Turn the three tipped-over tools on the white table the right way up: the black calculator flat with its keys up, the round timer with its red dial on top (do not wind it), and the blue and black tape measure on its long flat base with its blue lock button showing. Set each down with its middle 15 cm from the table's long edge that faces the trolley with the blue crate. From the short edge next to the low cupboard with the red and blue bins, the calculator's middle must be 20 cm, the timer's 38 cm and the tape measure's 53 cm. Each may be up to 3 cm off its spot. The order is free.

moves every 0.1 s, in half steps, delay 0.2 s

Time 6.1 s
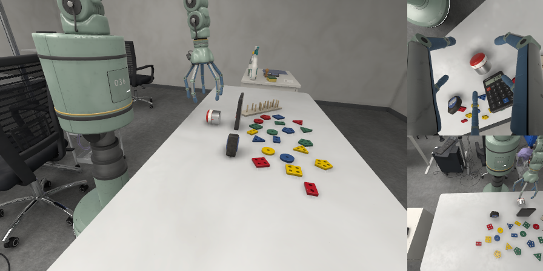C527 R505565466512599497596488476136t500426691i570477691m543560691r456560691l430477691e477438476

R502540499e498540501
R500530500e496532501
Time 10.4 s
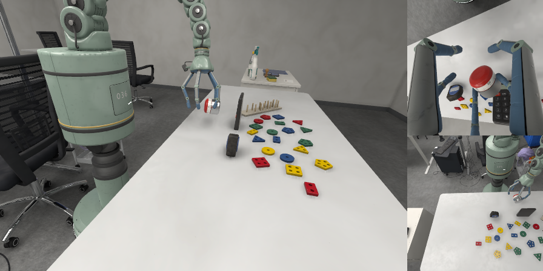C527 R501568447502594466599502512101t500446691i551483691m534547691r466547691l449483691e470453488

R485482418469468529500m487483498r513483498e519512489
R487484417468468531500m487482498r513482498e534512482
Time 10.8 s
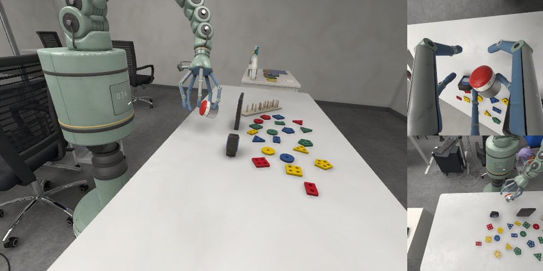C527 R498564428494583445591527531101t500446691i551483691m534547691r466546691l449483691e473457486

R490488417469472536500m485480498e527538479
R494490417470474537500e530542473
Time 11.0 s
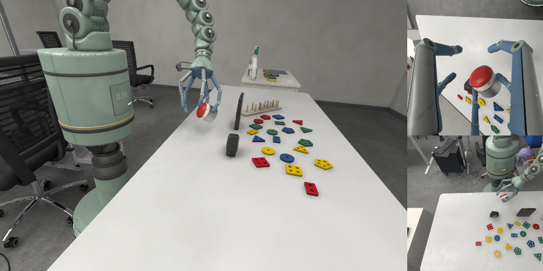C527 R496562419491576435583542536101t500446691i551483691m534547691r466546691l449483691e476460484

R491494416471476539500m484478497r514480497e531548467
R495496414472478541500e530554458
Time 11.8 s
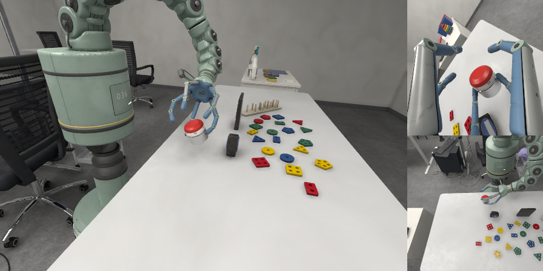C527 R493560381478534408529592527100t500446691i551483691m534547692r466546692l449483691e489486461

R495550419481494540500m481474495
R494552434489494522500r517476496
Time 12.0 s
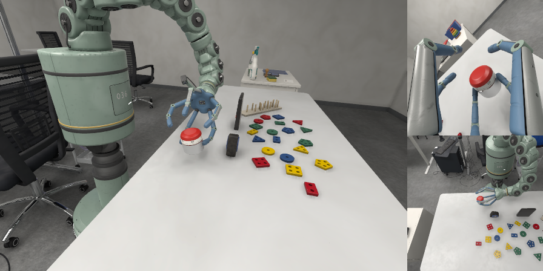C527 R493563372476522406513597520100t500446691i551483691m534547692r466546692l449483691e492498451

R491548455496496508500m481473495r518476496
R496536476e508532490
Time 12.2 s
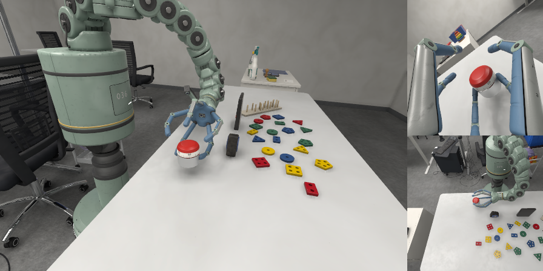C527 R492568364475515404502599515100t500446691i551483691m534547692r466546692l449483691e493509444

R498530489m480472494r518475495
R502518499r519474495
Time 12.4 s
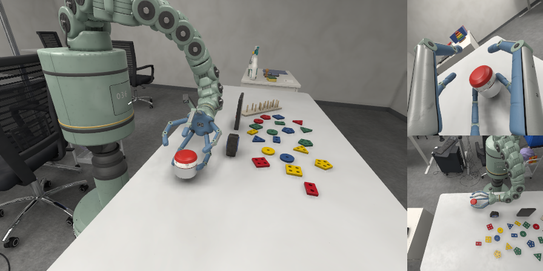C527 R491572361475514404502599514100t500446691i551483691m534546692r466546692l449483691e493513442

R500512500t500497500i504499500m481474495r517477496l496499500
R501506502t500491500i509497500m485479496r513482497l491497500
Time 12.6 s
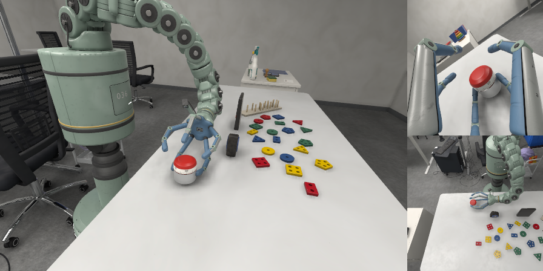C527 R491575360475515404502599515100t500446691i551483691m534546692r466546692l449483691e493515442

R501502502t500486500i514496500m489485498r509487499l486496500
Rt500483500i516495500m494492500r504494500l484495500
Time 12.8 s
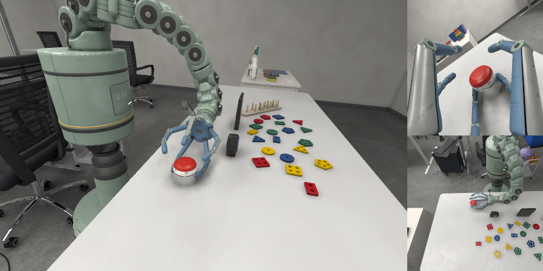C527 R491575361476515404502599515102t500442691i555482691m534546691r466546692l445482691e493516442

Rt500487500i513496500m497496501r501499501l487496500
Rm499498501r499501501
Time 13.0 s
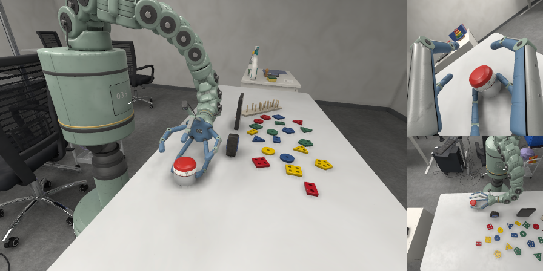C527 R491575360476515404502599515111t500431692i565479692m534547692r466547692l435479692e493515442

R500504500m501501501r497504501
Rm503503501r496506501
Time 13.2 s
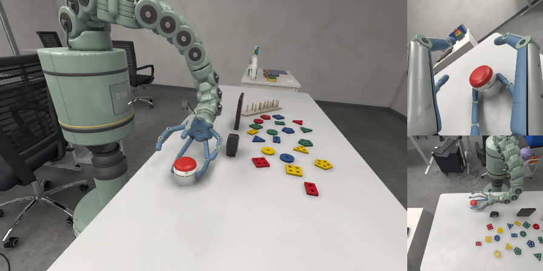C527 R491575361476515404502599515117t500424691i572477692m535548692r465548692l428477692e493515442

Rm504506501r495507500
Rm505507500r494508499
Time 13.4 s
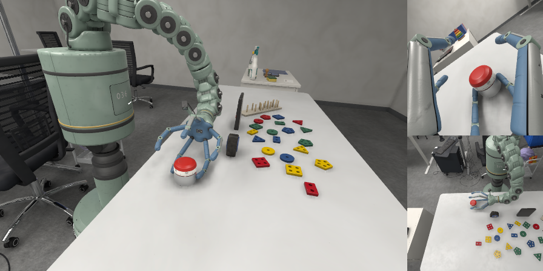C527 R491576360476515404502599515121t500424692i572476692m536549693r463551693l428476692e493516442

Rm507509499r494508499
Rm506508498r496506499
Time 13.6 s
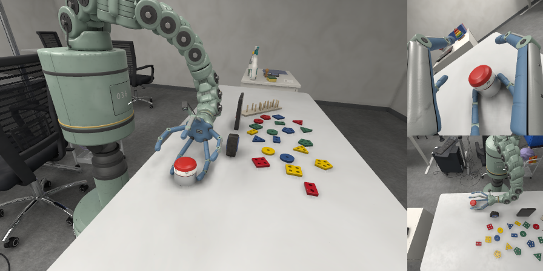C527 R491576360476515404502599515128t500424691i573476692m539553693r459556693l428476692e493516442

Rr496505499
R500486500m502503499r496505498
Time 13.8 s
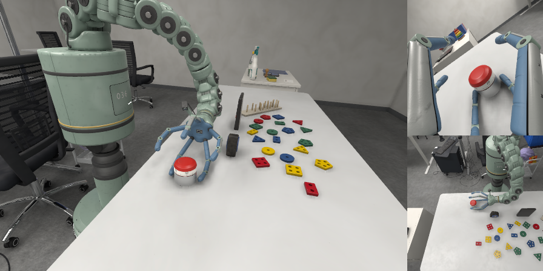C527 R491576360476515404502599515135t500424691i573476692m543559692r458558693l428476692e493516442

R501462502r496505498
R502430503
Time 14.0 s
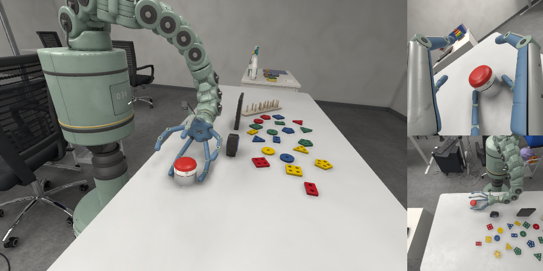C527 R491575360476515404502599515139t500424691i573476692m544561692r456561692l428476692e493514442

R502408506r500499500
R507406522507498495500t500494500i505498500m503505500r498503501l495498500
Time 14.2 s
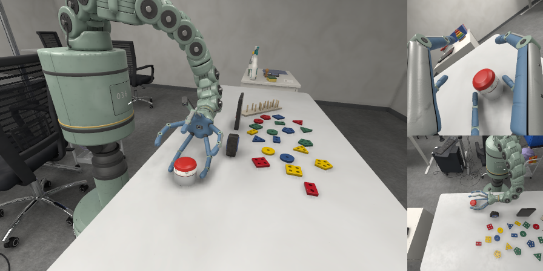C527 R492568361476515404502599515141t500424691i573476692m545562691r454563691l428476692e494508444

R513422547519496485500t500493500i507498500m504506500r497504501l493498500
R517436568526496478500t500499500i501500500m501501500r500500501l499500500
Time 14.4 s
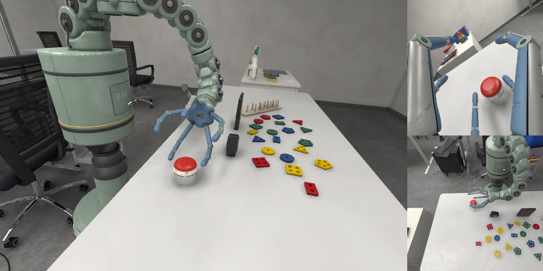C527 R492558362478517404503598517143t500422692i574476692m546563692r454564691l426476692e494496448

R523448586532496473500t500497500i503499500m502503500r498502500l497499500
R532456607539496471500t500499500i501500500m500501500r500500499l499500500
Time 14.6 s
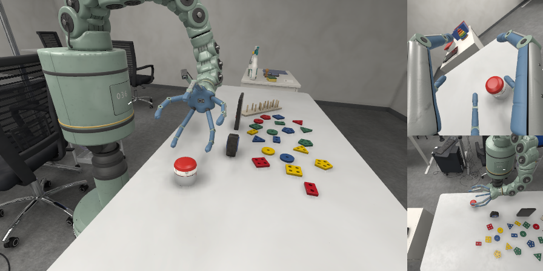C527 R494551369482528406511596526151t500418692i578475692m548566692r452566692l422475692e492482457

R538466619543498471500t500493500i507498500m504506500r496506500l493498500
R539476621543498471500t500499500i502499500m501501500r499501500l498499500
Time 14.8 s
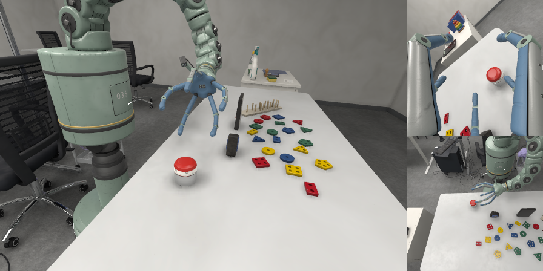C527 R497547380487542410520590539153t500417692i578475692m549567692r451567692l422475692e488469467

R539486621543498471500t500494500i506498500m503505500r496505500l494498500
R540490623544500472500t500499500i501500500m500501500r500501500l499500500
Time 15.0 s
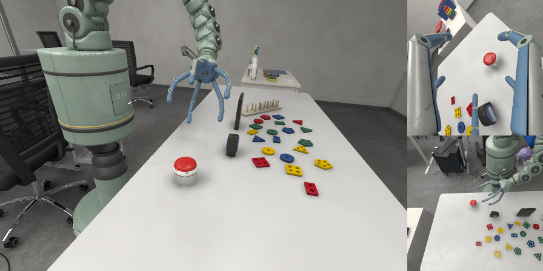C527 R502546393494556417528580552160t500414692i582473692m551570692r449570692l418473692e484457473

R541498620544502475500t500494500i506498500m504505500r496505500l494498500
R541504617545502477500t500499500i501500500m501501500r499501500l499500500
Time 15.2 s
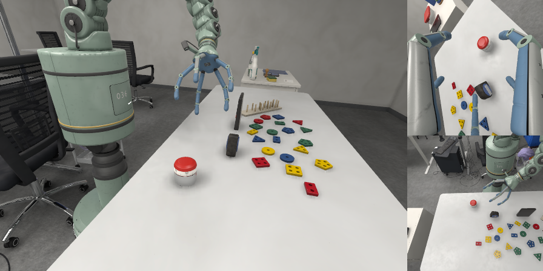C527 R506545407501568427536568564164t500411692i584473692m552571692r448571692l416473692e479447477

R540508616545502477500t500494500i506498500m503505500r497505500l494498500
R542514614546502478500t500499500i501500500m500501500r500501500l499500500
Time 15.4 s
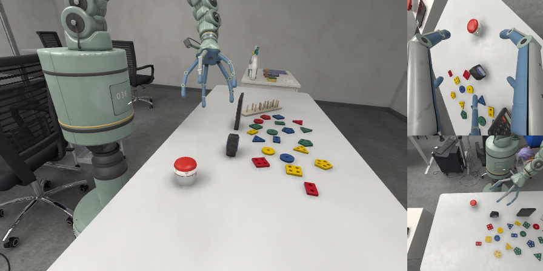C527 R511546420507578438542554573169t500409692i587472692m554574692r446574692l414472692e477441477

R539522614547504480500t500494500i506498500m503505500r496505500l494498500
R539528611550504481500t500499500i501500500m501501500r499501500l499500500
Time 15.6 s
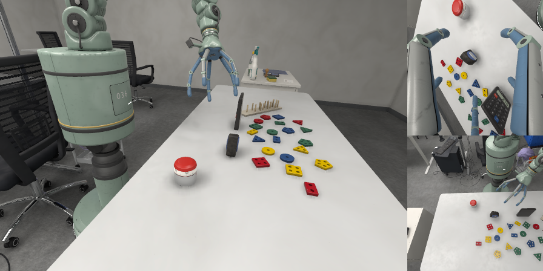C527 R515547434514586451546538580174t500407692i589471692m555575692r445576692l411471692e475436477

R534534596548504482500t500494500i506498500m504505500r496505500l494498500
R529538577545504484500t500490497i509497497m506508497r495508497l491497497
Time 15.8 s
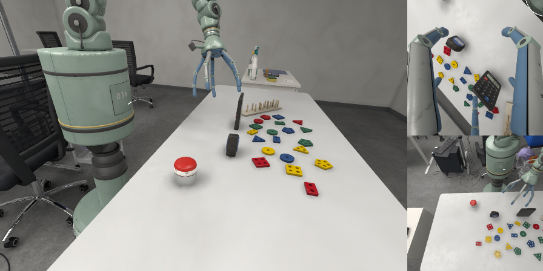C527 R520550447519592466550521584180t500404692i592470692m556578691r443578691l409470692e475434475

R521538551537504487500t500485493i514495493m509512493r492512493l486495493
R511532527528502491500
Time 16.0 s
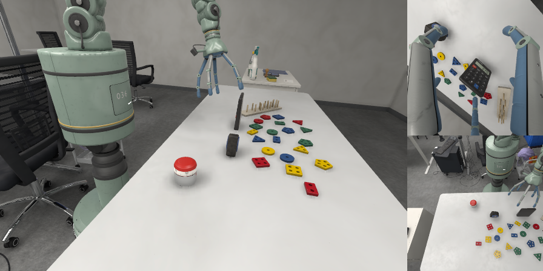C527 R523554456524595480552504585182t500400691i596469691m559581691r441581691l404469691e476435471

R504522509517500496500
hold
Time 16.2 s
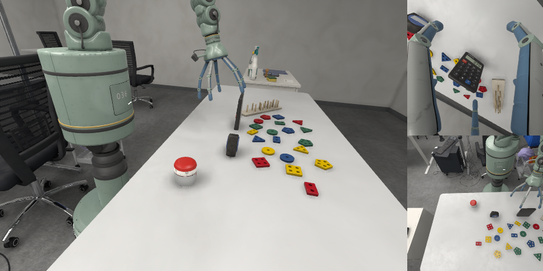C527 R525557461528595490552494585182t500390686i604466686m564589686r436588686l396466686e477437467

hold
hold
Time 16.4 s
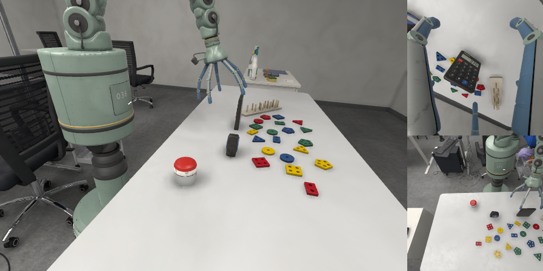C527 R525559461528596492552491585182t500389684i606466685m566590685r435590685l394466685e477437465

hold
hold
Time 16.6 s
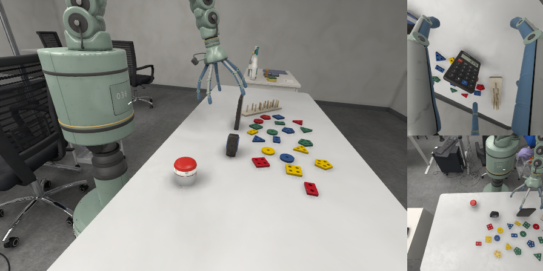C527 R525559461528596493552491585182t500389684i606466685m566590685r435590685l394466685e477437464

R499502498
hold
R499502498
hold
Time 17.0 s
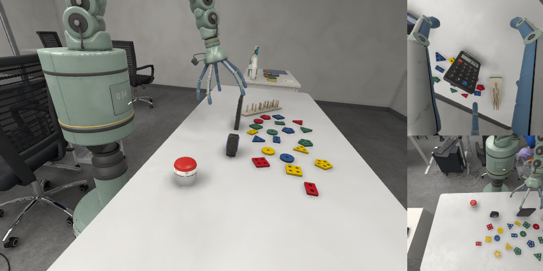C527 R524559461528596493552491585182t500389684i606466685m566590685r435590685l394466685e477437464

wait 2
R500516500
R500534500
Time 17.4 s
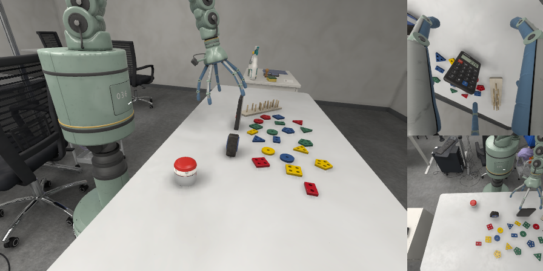C527 R524559461528596493552491585182t500389684i606466685m566590685r435590685l394466685e477437464

R499550498
R500558500
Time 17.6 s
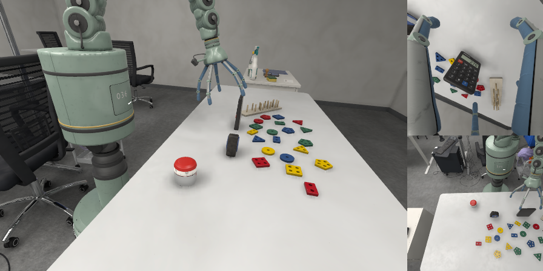C527 R524561461528596493552491585182t500389684i606466685m566590685r435590685l394466685e479440465

R501558502
R498554501t500504503i497501502m498498502r501499502l502501502
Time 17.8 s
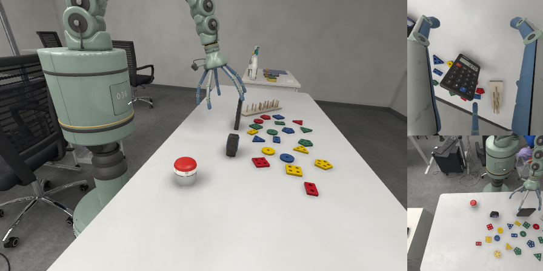C527 R524567460528596492552492585182t500389684i606466685m566590685r435590685l394466685e481445466

R497542499t500506504i495502503m497496503r502497503l505501503
R500530500t500507505i493502505m496494505r504495505l507502505
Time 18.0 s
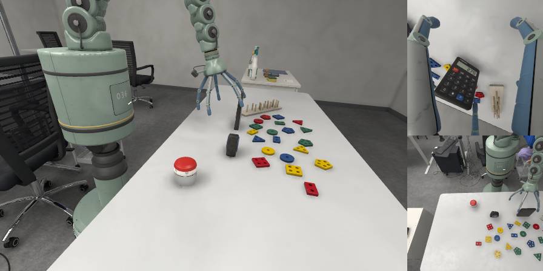C527 R524573461528596492552492585182t500389685i606466685m566590685r435590685l394466685e483450467

R500518500t500503502i496501503m497496503r504495504
R500508500t500504502i494502503m496495504r505493504l506502504
